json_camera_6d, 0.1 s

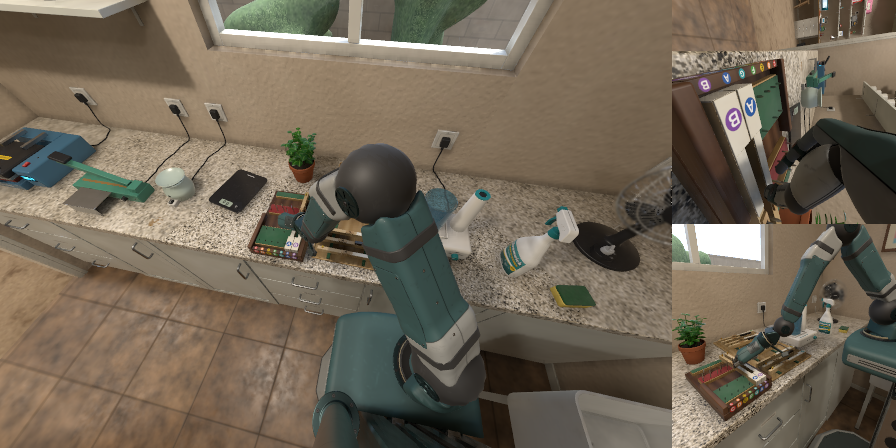R -150 -16 830, 11 -13 99, -98 -17 8, 9, tips 15 29 124, 16 61 126, 7 45 62. Base. Head 10 56. Camera 757, 0 -56 -83
{"arm": {"position": [-0.150, -0.016, 0.830], "rotation": [-0.155, 0.977, 0.147, -0.982, -0.169, 0.082], "gripper": 0.009, "thumb": [0.015, 0.029, 0.124], "index": [0.016, 0.061, 0.126], "middle": [0.007, 0.045, 0.062]}, "base": [0.000, 0.000, 0.000], "head": [0.175, 0.977]}

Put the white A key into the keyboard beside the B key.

{"arm": {"position": [-0.150, -0.035, 0.801], "rotation": [-0.156, 0.977, 0.148, -0.982, -0.169, 0.083], "gripper": 0.009, "thumb": [0.015, 0.030, 0.124], "index": [0.015, 0.064, 0.126], "middle": [0.007, 0.042, 0.066]}, "base": [0.000, 0.000, 0.000], "head": [0.174, 0.977]}
